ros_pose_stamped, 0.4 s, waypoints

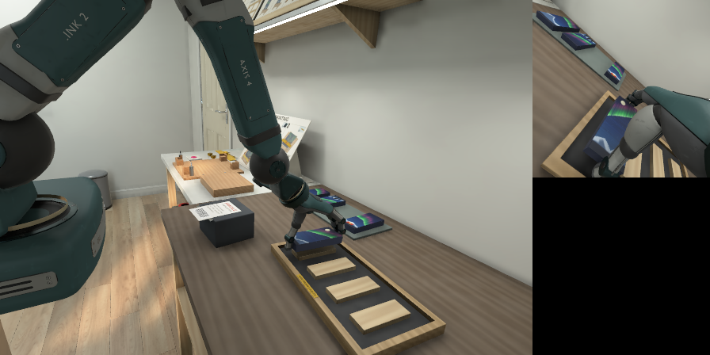R 573 -6 47, 8 1 -100, 99 -6 8, 96, tips 15 -19 119, 21 115 119, 5 112 123. Base. Camera 206 -468 381, 44 85 -30, 89 -45 3
pose: {position: {x: 0.5733, y: -0.0065, z: 0.0475}, orientation: {x: 0.729, y: 0.683, z: 0.032, w: 0.022}}
gripper: {position: 0.0960}
thumb: {thumb_x: 0.0153, thumb_y: -0.0192, thumb_z: 0.1189}
index: {index_x: 0.0208, index_y: 0.1147, index_z: 0.1185}
middle: {middle_x: 0.0047, middle_y: 0.1124, middle_z: 0.1227}
base: {forward: 0.0000, left: 0.0000, turn_left: 0.000}

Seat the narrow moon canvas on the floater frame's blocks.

pose: {position: {x: 0.5723, y: -0.0071, z: 0.0419}, orientation: {x: 0.726, y: 0.687, z: 0.026, w: 0.021}}
thumb: {thumb_x: 0.0143, thumb_y: -0.0142, thumb_z: 0.1199}
index: {index_x: 0.0208, index_y: 0.1107, index_z: 0.1195}
middle: {middle_x: 0.0045, middle_y: 0.1086, middle_z: 0.1237}
base: {forward: -0.0002, left: 0.0000, turn_left: 0.000}
